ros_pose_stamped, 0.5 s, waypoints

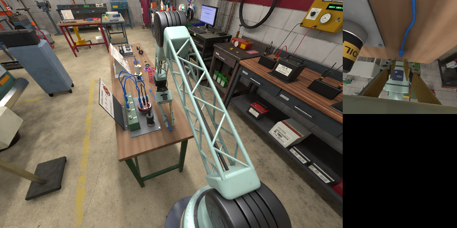R 624 -25 861, -79 7 -61, -9 -100 0, 30. Camera 55 181 1585, 65 -25 -72, -36 -93 0
pose: {position: {x: 0.6240, y: -0.0248, z: 0.8610}, orientation: {x: -0.897, y: 0.038, z: 0.441, w: 0.020}}
gripper: {position: 0.0304}

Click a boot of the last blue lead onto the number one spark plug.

pose: {position: {x: 0.6265, y: -0.0259, z: 0.8287}, orientation: {x: -0.887, y: 0.046, z: 0.458, w: 0.024}}
